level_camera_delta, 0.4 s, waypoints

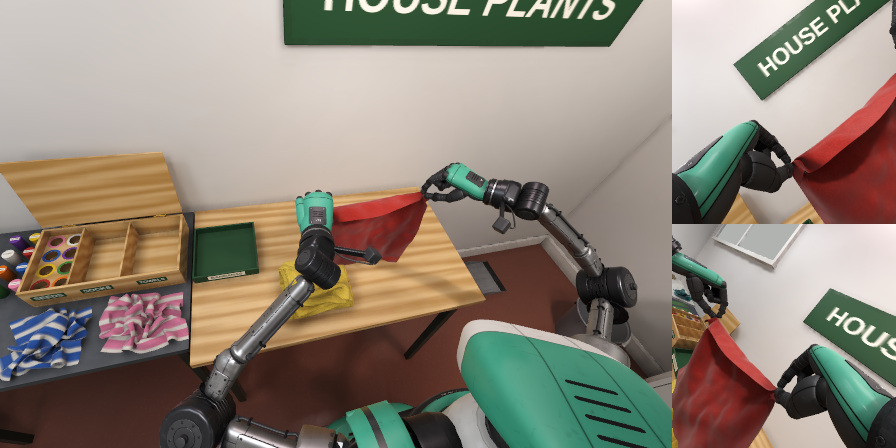R 279 513 549, -49 80 34, -66 -60 46, 0, tips 16 40 122, 17 54 123, 7 45 63, -10 43 56, -22 41 51. L 17 532 482, -4 76 64, 4 64 -76, 0, tips 16 -41 123, 17 -55 124, 7 -45 63, -11 -43 56, -22 -42 51. Base. Camera 971, 8 76 64, 99 -10 0

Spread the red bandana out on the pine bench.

R499500500t500508497i501492497m500499500r500500500l501499501 L499500500t501491497i502510496m500500501r500500500l500500500 B501405500
